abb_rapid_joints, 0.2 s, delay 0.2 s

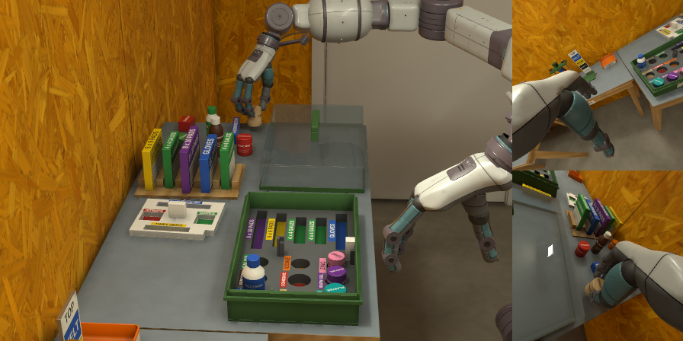R joints 136 75 -100 76 119 -62 -48, 769 -606 76, 0 -1 -100, 75 67 0, 31, tips 21 32 153, 29 82 154, 6 85 154. L joints 138 97 -70 124 89 -84 27, 544 500 273, 0 0 -100, -100 0 0, 119, tips 21 14 152, 30 -130 154, 6 -130 154. Torso joints 275. Base. Camera 848 1505 913, -3 -90 -44, -100 5 -2
T_ROB_R: MoveAbsJ [135.5,75.4,-99.9,76.2,118.7,-62.5,-48.0], vmax, fine, tool0;
T_ROB_R: g_MoveTo 30.9;
T_ROB_R: Set_thumb [21.5,32.1,152.9];
T_ROB_R: Set_index [29.5,82.4,154.2];
T_ROB_R: Set_middle [5.5,84.5,154.3];
T_ROB_L: MoveAbsJ [137.6,96.9,-69.9,123.7,89.5,-83.7,27.3], vmax, fine, tool0;
T_ROB_L: g_MoveTo 119.0;
T_ROB_L: Set_thumb [21.5,13.7,151.9];
T_ROB_L: Set_index [29.9,-129.6,153.6];
T_ROB_L: Set_middle [5.8,-130.1,154.5];
Set_torso [275.1];
Set_base [0.0,0.0,0.0];

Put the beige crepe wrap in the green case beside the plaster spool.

T_ROB_R: MoveAbsJ [138.1,75.6,-97.6,79.2,115.3,-64.9,-41.4], vmax, fine, tool0;
T_ROB_R: g_MoveTo 16.1;
T_ROB_R: Set_thumb [22.5,42.1,150.9];
T_ROB_R: Set_index [29.3,76.9,153.2];
T_ROB_R: Set_middle [5.7,81.0,153.3];
T_ROB_L: MoveAbsJ [137.5,96.9,-69.9,123.6,89.5,-83.7,27.3], vmax, fine, tool0;
Set_base [-0.1,-0.1,0.0];
